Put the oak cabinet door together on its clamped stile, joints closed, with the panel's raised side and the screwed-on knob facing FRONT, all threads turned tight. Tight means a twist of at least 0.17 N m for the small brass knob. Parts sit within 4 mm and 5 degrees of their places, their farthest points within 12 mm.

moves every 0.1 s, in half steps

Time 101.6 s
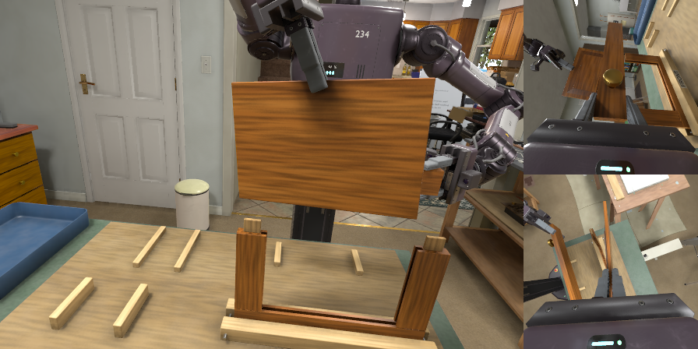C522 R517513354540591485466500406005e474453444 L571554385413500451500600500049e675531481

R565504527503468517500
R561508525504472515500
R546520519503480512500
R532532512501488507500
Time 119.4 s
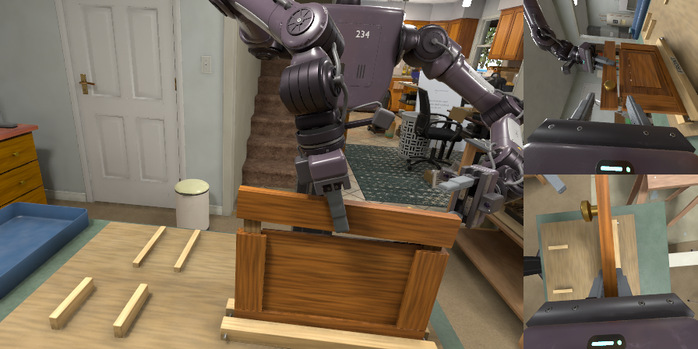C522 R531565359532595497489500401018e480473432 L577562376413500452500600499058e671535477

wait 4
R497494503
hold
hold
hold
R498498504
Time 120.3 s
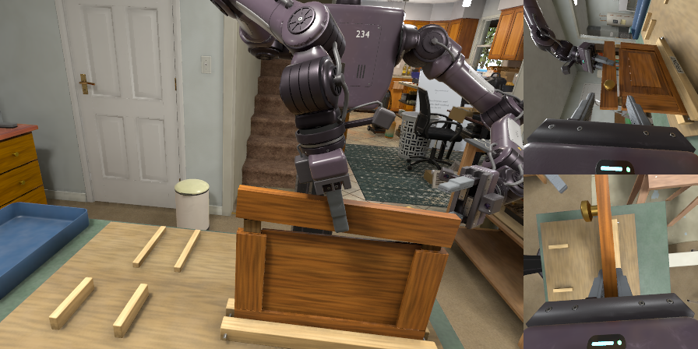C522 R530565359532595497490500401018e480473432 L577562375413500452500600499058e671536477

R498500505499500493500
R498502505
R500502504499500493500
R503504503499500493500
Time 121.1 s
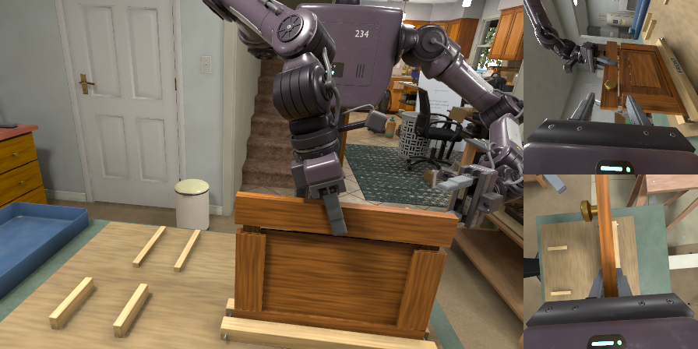C522 R530566359536593495489499401018e478475432 L577562376412500452500600499058e671536476

R505530504
hold
hold
hold
R506520507
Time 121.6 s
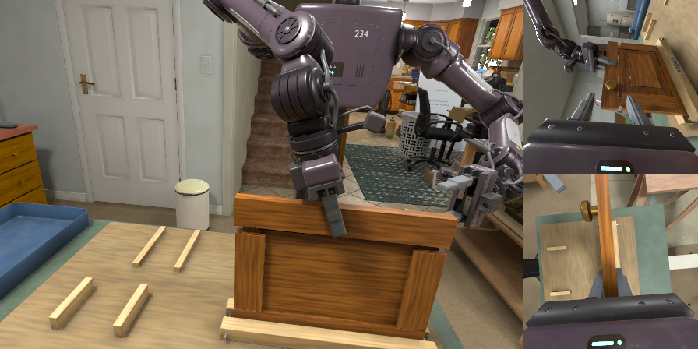C522 R530567359536593495489499401018e478476432 L577562376412500452500600499058e670536476

R503512508503500499500
R501504507
R499496506502500501500
R501494507
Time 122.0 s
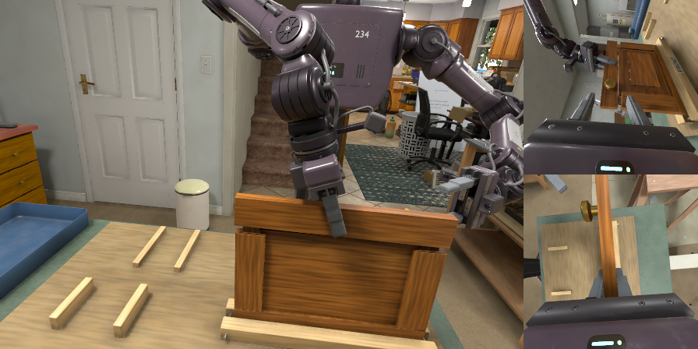C522 R530567359536593496489500401018e477475432 L577562375413500452500600499058e671536476

R504494506
R504496506
R505500504499498497500
R503502503500498496500
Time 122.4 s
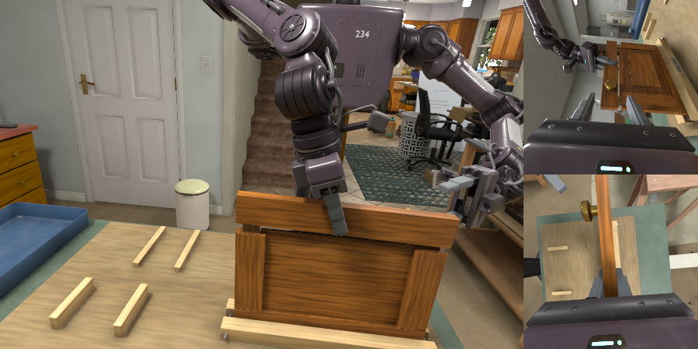C522 R530566359535594496489500401018e478474432 L577562376413500452500600499058e671536477

R505506504501498494500
R505510504
R506516505
R508522506
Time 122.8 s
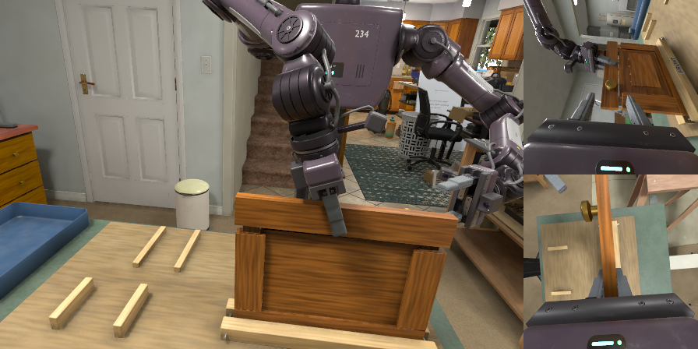C522 R530567359536593496489499401018e478475432 L577562376412500452500600499058e671536476

R508528506
R508530506502500496500
hold
hold
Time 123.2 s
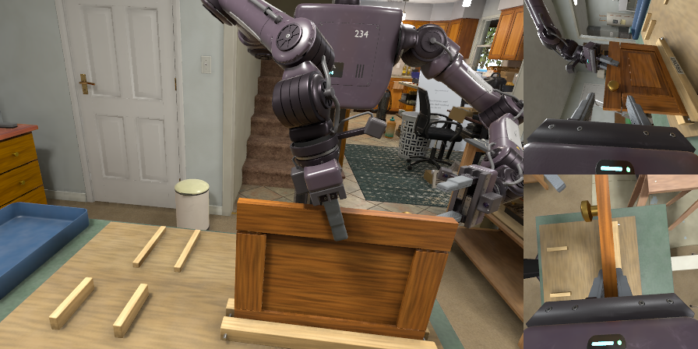C522 R531569359536593496489499401018e478477432 L577562376413500452500600499058e670536476

hold
R506520507
R506528507
R505534504
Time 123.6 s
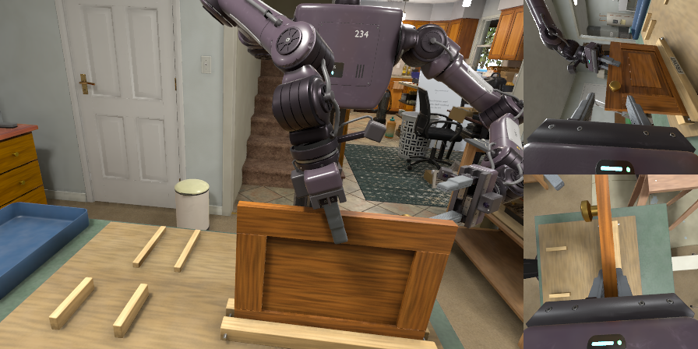C522 R531570360537593496489500401018e478477431 L577562376413500452500600499058e671536476

R500536504
R500534504
R500530504
R500522504
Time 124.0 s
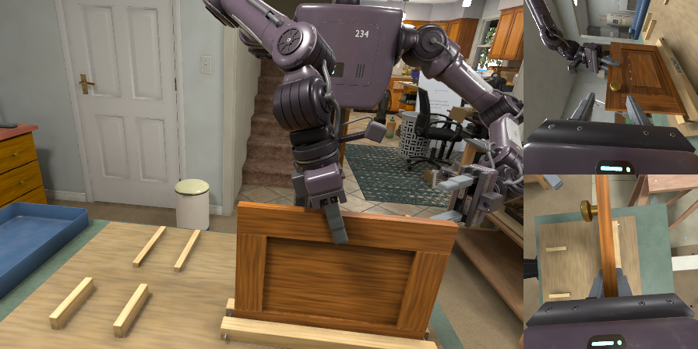C522 R531570359537593496489500401018e479478431 L577562376413500452500600499058e670536476

R498516505
R498510505
R498506505
hold
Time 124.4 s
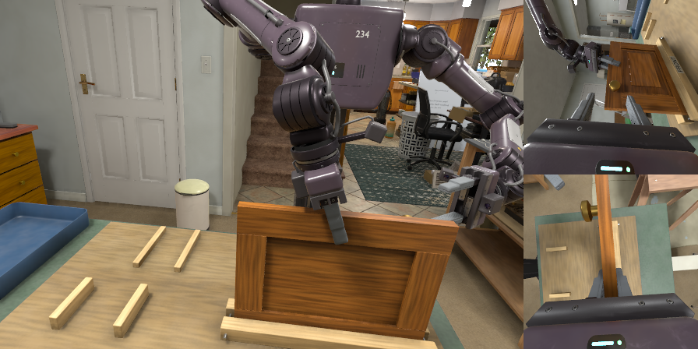C522 R531570359537593496489500401018e478477431 L577562375413500452500600499058e671536476

hold
R498504505499500497527
R498502505
hold
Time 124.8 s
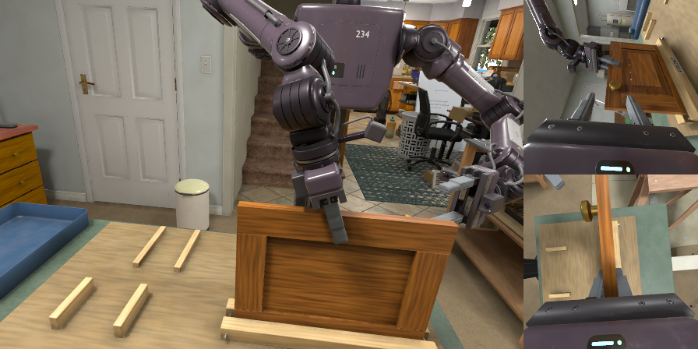C522 R531570359537593496489499401018e477477432 L577562375413500452500600499058e671536477

hold
R498502504
hold
hold
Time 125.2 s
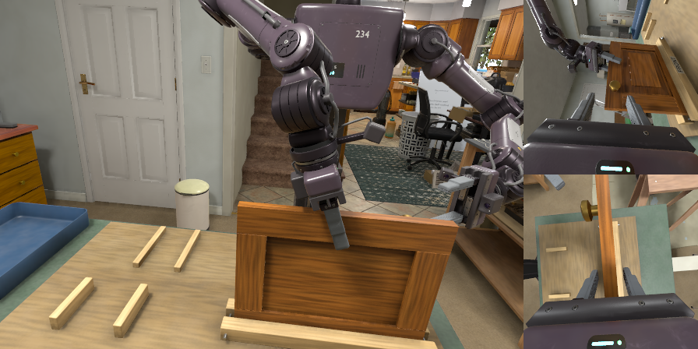C522 R531570359537593496489500401045e477477432 L577562375413500452500600499058e671536477

hold
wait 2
R498502504
hold
hold
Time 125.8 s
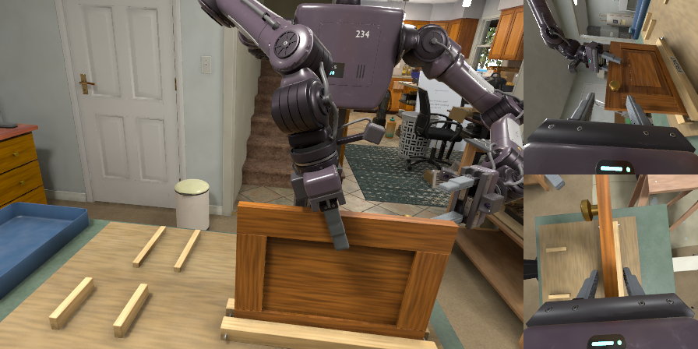C522 R531571360538593496489500401045e477478432 L577562375413500452500600499058e671536477

hold
R497488503
R497474503
R499454502
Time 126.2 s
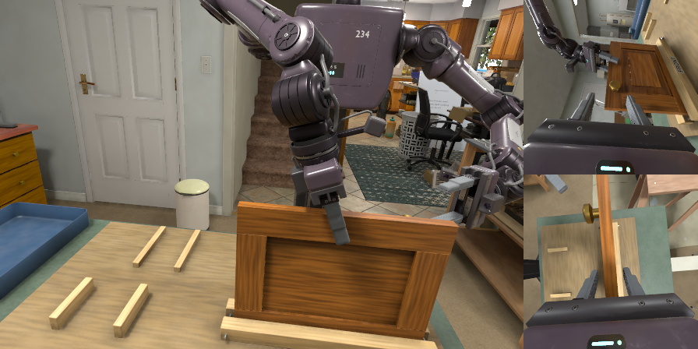C522 R531567360538593496489500401045e476476432 L577562375413500452500600499058e671536477

R499436502
R498428504
R498430505
R496448505
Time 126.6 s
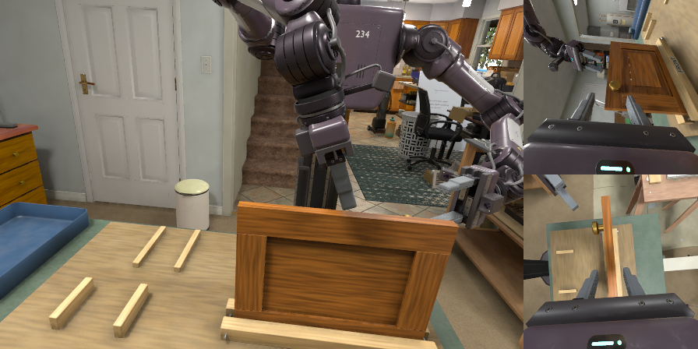C522 R531552360538593495489499401045e476468435 L577562376412500452500600499058e671536477

R497470503
R497486501
hold
R498500504
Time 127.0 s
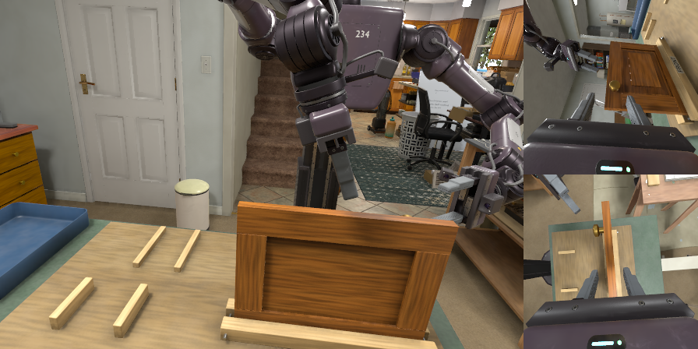C522 R531549359538593496489500401045e476466435 L577562375413500452500600499058e671536477

hold
hold
hold
hold
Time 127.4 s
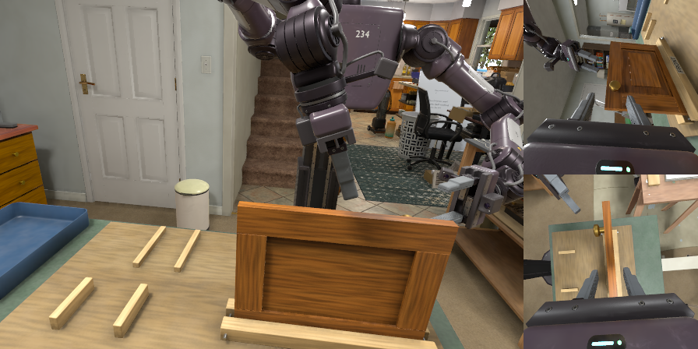C522 R531549360538593496489500401045e476466435 L577562376413500452500600499058e671536477

hold
hold
hold
hold
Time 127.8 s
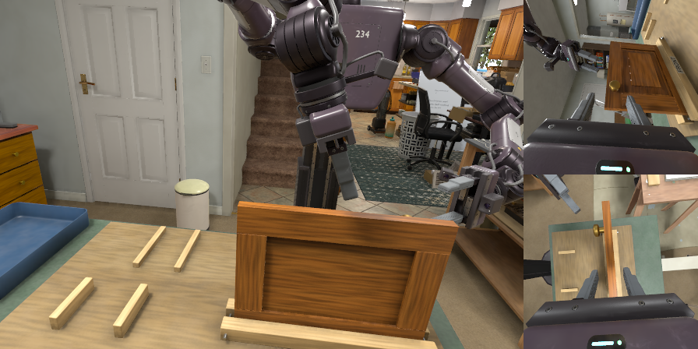C522 R531549359538593496489500401045e476466435 L577562375413500452500600499058e671536477

done
